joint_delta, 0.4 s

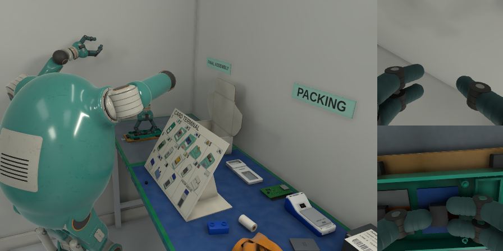R joints 110 27 -107 66 110 -63 101, 555 -24 15, 0 0 -100, 71 -70 0, 13, tips 0 -16 129, 12 14 130, -12 14 130. L joints 48 54 9 129 -154 54 72, 567 279 491, 95 -19 23, -7 61 79, 33, tips 0 26 146, 12 -24 147, -12 -25 147. Torso joints 449. Base. Camera -792 -803 659, 87 34 -35, 37 -93 4

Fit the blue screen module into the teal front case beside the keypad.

R501500499506498501505497t500501500i500499500m500499500 L500500500500500500500499t500500500i500500500m500500500 B500500500
